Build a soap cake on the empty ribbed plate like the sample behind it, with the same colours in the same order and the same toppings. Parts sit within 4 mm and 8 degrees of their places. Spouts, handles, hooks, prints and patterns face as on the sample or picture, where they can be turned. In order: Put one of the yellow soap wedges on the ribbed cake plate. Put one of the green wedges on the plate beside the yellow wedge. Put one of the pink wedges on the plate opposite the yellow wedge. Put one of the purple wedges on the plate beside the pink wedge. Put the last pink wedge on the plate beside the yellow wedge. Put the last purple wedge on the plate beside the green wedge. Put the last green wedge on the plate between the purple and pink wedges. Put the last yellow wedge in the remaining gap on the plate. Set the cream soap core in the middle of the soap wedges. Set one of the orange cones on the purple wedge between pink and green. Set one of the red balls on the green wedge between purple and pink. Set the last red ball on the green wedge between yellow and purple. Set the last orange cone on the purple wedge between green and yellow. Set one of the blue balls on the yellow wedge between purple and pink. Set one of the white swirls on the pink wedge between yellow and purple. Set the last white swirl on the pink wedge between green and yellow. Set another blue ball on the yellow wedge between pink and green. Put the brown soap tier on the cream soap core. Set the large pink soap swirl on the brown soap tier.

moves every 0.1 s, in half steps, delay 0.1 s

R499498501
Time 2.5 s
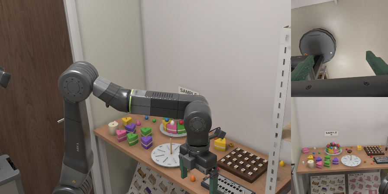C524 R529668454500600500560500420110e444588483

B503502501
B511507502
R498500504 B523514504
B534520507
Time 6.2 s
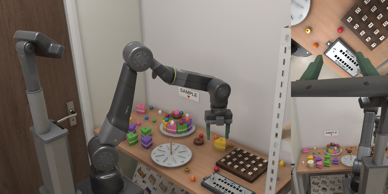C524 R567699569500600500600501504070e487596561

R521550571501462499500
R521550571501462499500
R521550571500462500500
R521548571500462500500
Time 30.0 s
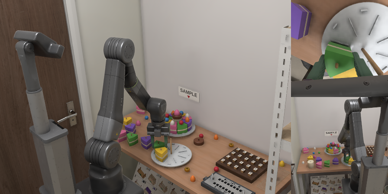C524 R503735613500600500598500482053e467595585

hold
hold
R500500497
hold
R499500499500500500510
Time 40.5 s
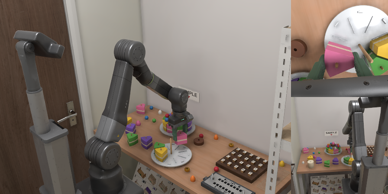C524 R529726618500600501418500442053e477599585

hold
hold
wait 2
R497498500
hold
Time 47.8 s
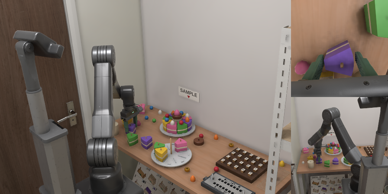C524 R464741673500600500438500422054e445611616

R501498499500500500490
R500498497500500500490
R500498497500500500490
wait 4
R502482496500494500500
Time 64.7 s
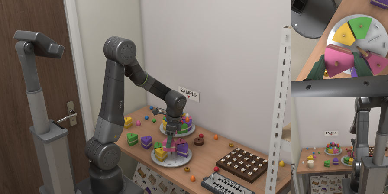C524 R514719595483598503518500598053e469591568

R499558499
R499562499
R499552499
R500536500
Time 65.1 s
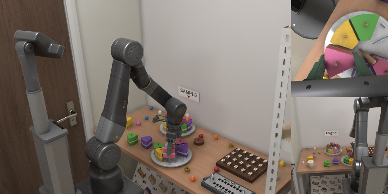C524 R514730595483598503518500598053e476595575

R499524499
R499516499
R499508499
hold
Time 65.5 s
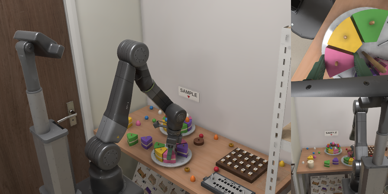C524 R514737595483598503518500598053e481598579

hold
R499498499
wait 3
R499500499500500500510
hold
hold
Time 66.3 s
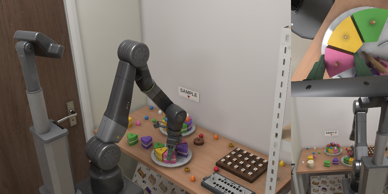C524 R514737595483598503518500598053e481598579

hold
R499498501
hold
hold
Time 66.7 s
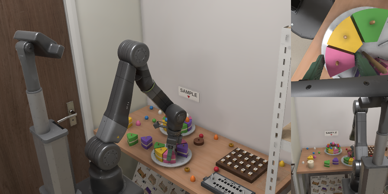C524 R514737596483598503518500598063e481598579

hold
R497476497
R497452497501502499507
R496426501500514497500
R494410508499528496500
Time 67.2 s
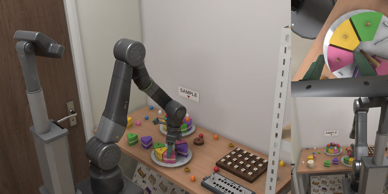C524 R514730595483599504520500598063e477595575

R487408521499534493500
R475420535496534493500
R460452557496536493500
R452484571497536494500
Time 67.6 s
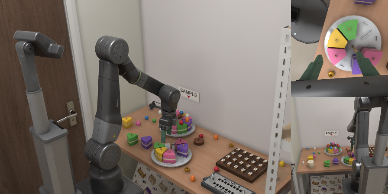C524 R510712601490599505543500590070e462589565

R446514576496536496500
R446534576496538496500
R446548576497538494500
R449552574497538494500
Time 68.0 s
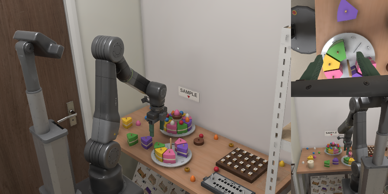C524 R499716618495600504566500575070e457589570

R452552571496538496500
R455548565496536496500
R460536554497528497500
R471522539499520499500
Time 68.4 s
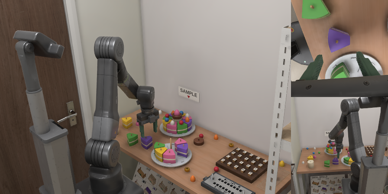C524 R489727633500600501584500555070e457593585

R485510519
R496502504500504500500
hold
hold
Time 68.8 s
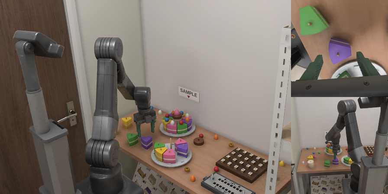C524 R486729637500600500587500549070e455596590

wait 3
R500500497
hold
hold
R500498497
hold
R500506497500496500500
R503518497500492500500
R504534499500490500500
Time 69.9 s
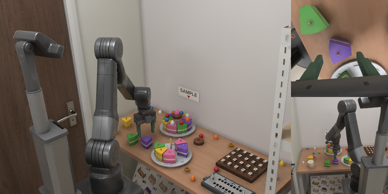C524 R486729636500600500587500550070e456596591

R501546499
R499546499
R499534499
R500520497
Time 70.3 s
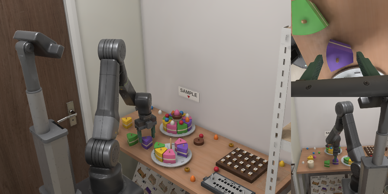C524 R487738636500600500584500554070e458600598

hold
hold
R499498499500500500460
R499498499500500500460
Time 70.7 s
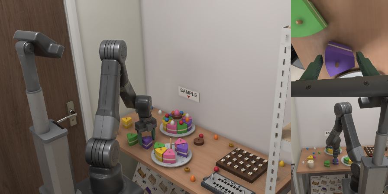C524 R487741636500600500584500554070e459601600

R501498499500500500460
R501498499501500501460
R500500497501500501490
R499500499500500500490
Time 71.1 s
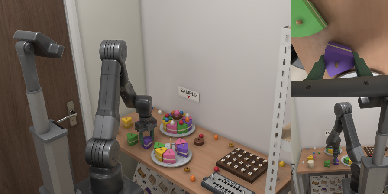C524 R487740636500600500584500554053e459601600

R499500499500500500490
hold
hold
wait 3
R500488497500506500500
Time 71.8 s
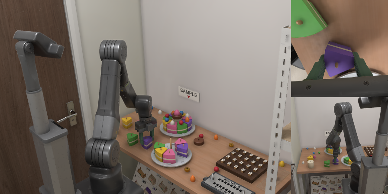C524 R487740636500600500584500554053e459601600

R500474497500512500500
R503468497500522500500
R506468494500532500500
R510468493500536500500
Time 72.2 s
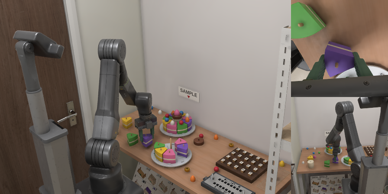C524 R487736636500600500590500543053e458599597

R510470490500538500500
R513472490500538500500
R516474488500538500500
R517474486500538500500
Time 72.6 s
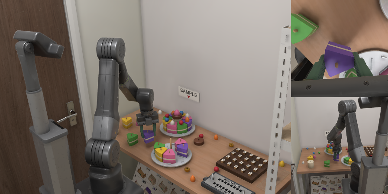C524 R490730634500600500599500516053e458596591

R519476485500538500500
R519478485500538500500
R520480484500538500500
R522480485500538500500
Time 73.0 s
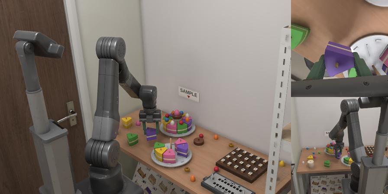C524 R494725632499600500599501487053e458594586

R522482485499538499500
R523484484499538499500
R523484484501538499500
R524486482501538499500
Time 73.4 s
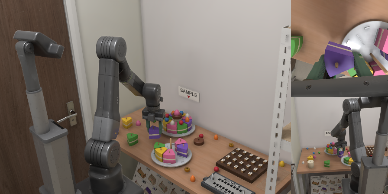C524 R499722629500600500592500460053e459593583

R523488481500538500500
R524490482500538500500
R526490481500538500500
R526494481500538500500
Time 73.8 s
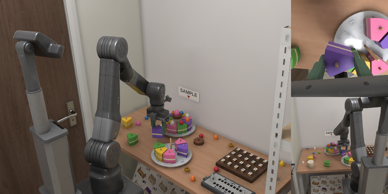C524 R504719625500600500576500436053e460592580

R523496484500536500500
R517500486500528500500
R512500489500520500500
R506500492
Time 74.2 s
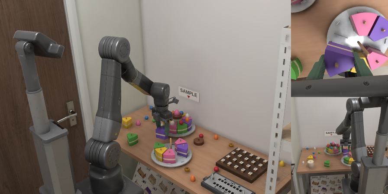C524 R508719622500600500559500419053e463592579

hold
hold
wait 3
R497498500
hold
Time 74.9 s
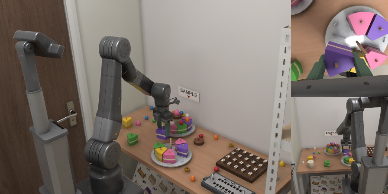C524 R509719621500600500557500418053e463592579

hold
hold
R500518500500502500500
R500540500
R500558500
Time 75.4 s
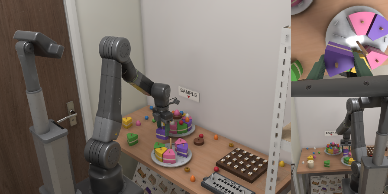C524 R509720621500600500557500418053e464593580

R500562500
R499552499
R499536499
R500524497
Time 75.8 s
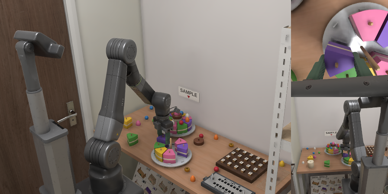C524 R509733622500600500556500417053e469598589

R500516497
R499506499
R499500499
hold
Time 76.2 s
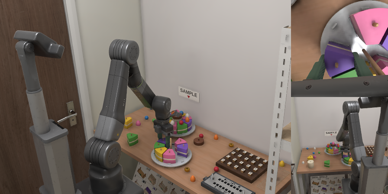C524 R509737622500600500556500417053e471599592

hold
R499500499500500500510
hold
hold
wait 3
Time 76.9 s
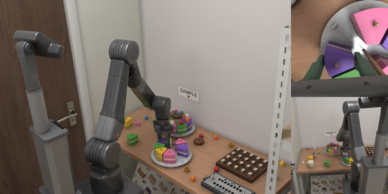C524 R509737622500600500556500417063e471600592

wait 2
R500478497
R499456499
R487442504500498500500
R473444512500498500507
